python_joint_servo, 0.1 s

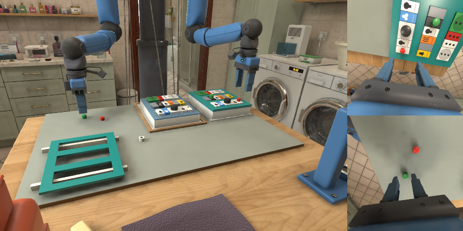R joints 18 -13 103 0 -91 60, 342 -298 55, 0 0 -100, 98 21 0, 34. L joints 29 -12 115 0 -103 74, 327 351 124, 1 0 -100, -98 -21 -1, 58. Torso joints 830. Base. Camera 1164 -70 386, -90 14 -41, 14 99 2
right.servo_j([0.306, -0.221, 1.801, 0.000, -1.580, 1.051])
right.gripper.move(0.034)
left.servo_j([0.505, -0.206, 2.004, 0.004, -1.790, 1.283])
left.gripper.move(0.058)
torso.move(0.830)
base.move(0.000, 0.000, 0.000)

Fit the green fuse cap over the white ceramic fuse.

right.servo_j([0.305, -0.220, 1.777, 0.000, -1.557, 1.052])
